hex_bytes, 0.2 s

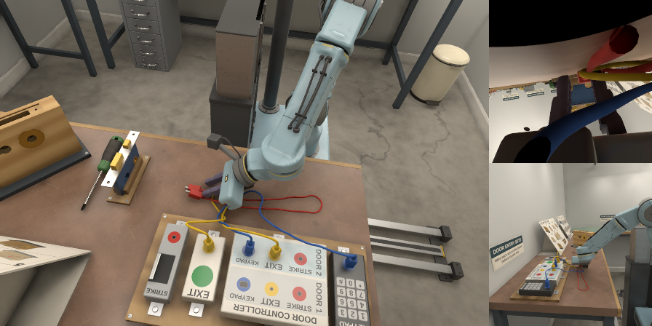R -43 582 406, -76 64 6, -9 -1 -100, 21. Base. Camera 598, 5 78 63, 100 -6 0

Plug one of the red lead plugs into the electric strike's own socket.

7D879A7DC800800800B9D800800800
